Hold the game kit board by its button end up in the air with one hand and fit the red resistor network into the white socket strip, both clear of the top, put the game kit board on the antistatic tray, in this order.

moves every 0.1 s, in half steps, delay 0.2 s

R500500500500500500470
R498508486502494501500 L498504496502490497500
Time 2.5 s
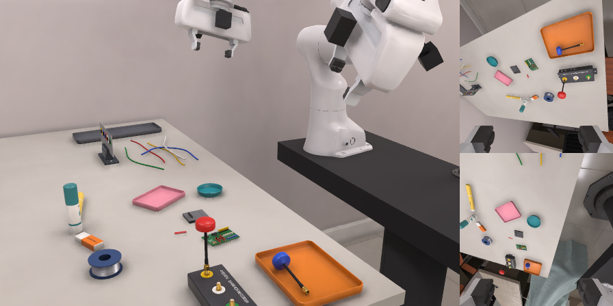C519 R490532533491593463584526547080e593454609 L539529407466589529502531405080e674464398

R498520463505486504500 L493512492506476492500
R498536438509476507500 L490522487511460489500
R496546421511468511500 L488528483514446486500
R498554409511462511500 L486530479517440485500
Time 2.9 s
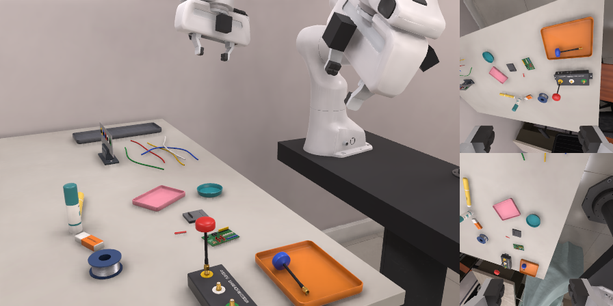C519 R489536525492594466578527557050e587452605 L538531405466590527520536409080e672462401

R496554408513462510500 L485532480516440487500
R496552408513462510500 L486532479516440487500
R497552406511462509500 L486532482516440487500
R496554408509462507500 L485532480517438488500
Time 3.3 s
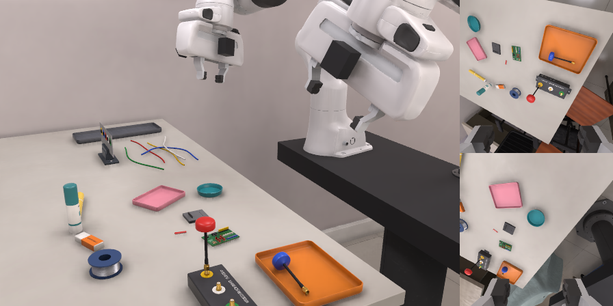C519 R489547505494596473555525579050e572452591 L535538401464591522563541434080e664457408

R496554408509462507500 L488530480519438489500
R496554408509462507500 L488530480517440491500
R497554406509460507500 L485532480516440490500
R496552408509460507500 L485532480517440491500
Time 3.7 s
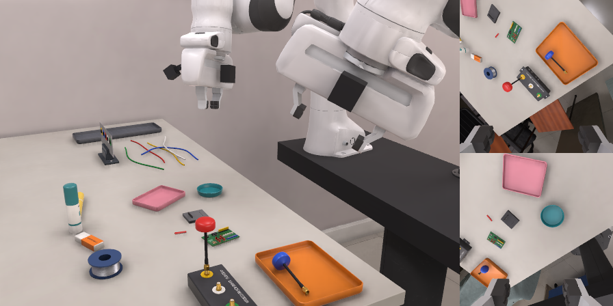C519 R489561482496598481525519595050e558457576 L532546396462591517590541484080e656454414

R496552408509462505500 L485530480518440494500
R496552408509462505500 L488530480518440494500
R496552408509460505500 L486532482518440494500
R496554408509460502500 L485532480518438494500
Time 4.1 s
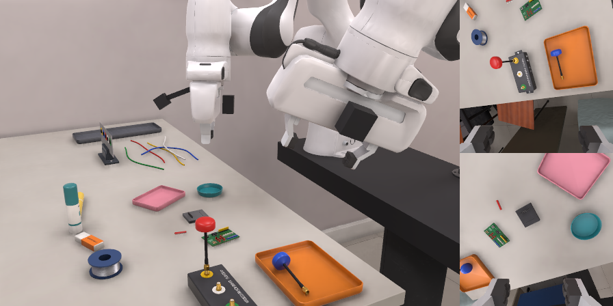C519 R489571464497599487498513599050e546468560 L529552392461591512590535527080e646453418

R496554411509460502500 L486532479519436495500
R496558421509458502500 L485532480521436496500
R498558435509458502500 L486532479521434496500
R497558449507462501500 L487526484522434497500
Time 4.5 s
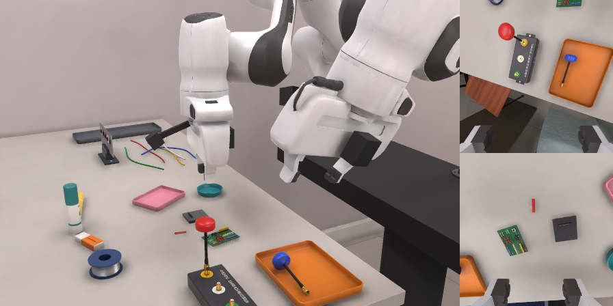C519 R488585443500600496462504593050e538485545 L525560387459591506560522577080e636453422

R495558458504470501500 L491518488521436499500
R498548468503482500500 L496510492516448500500
R499534479502492501500 L498504496510464500500
R497516488499498502500 L500500500507482501500
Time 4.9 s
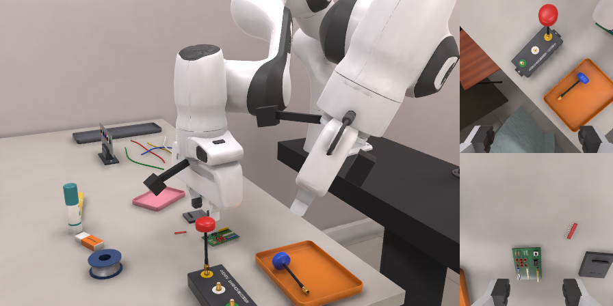C519 R488596435501600501445500584050e535501536 L524563384458591501520508598080e629454425

hold
L500500500500500500500
hold
hold
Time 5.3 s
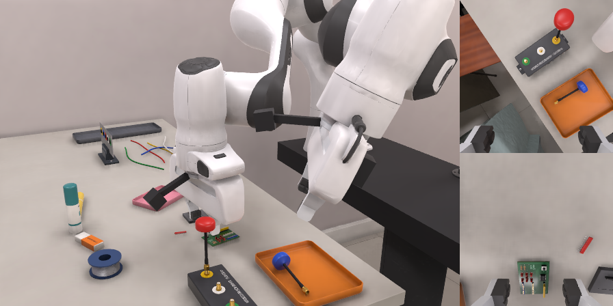C519 R488598434500600500445500583050e535504535 L524563384458591501515506599080e628454425

R500506500
R501516498500498500500
R502526497
R502528497
R501524498
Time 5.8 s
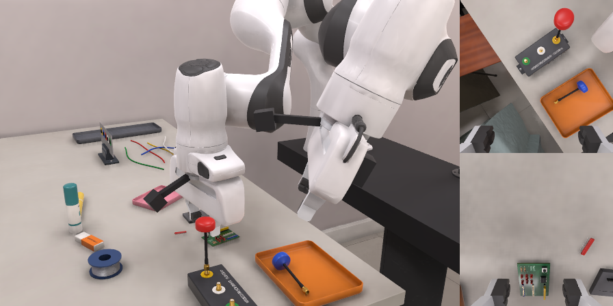C519 R488601433500600500444500583050e535506535 L524563384458591501515506599080e628454425

R500518497
R500514500
R500510500
hold
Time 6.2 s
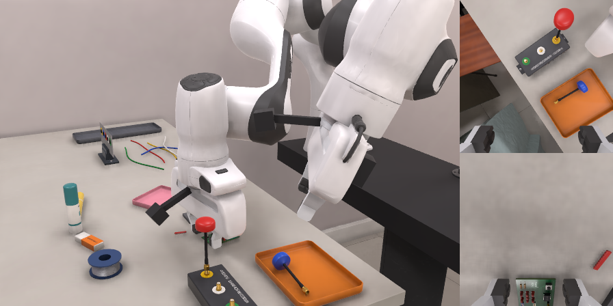C519 R489605433500600500444500583050e534508534 L524564384458591501515506599080e628454425

L500500500
hold
hold
R500500500500500500460
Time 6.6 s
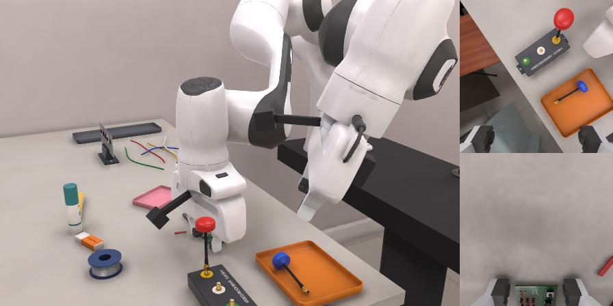C519 R489606433500600500444500583050e534509533 L524563384458591501515506599080e628454425

R500500500500500500460
R500500500500500500460
hold
R500500500500500500460
R500500500500500500490
R500500500500500500490
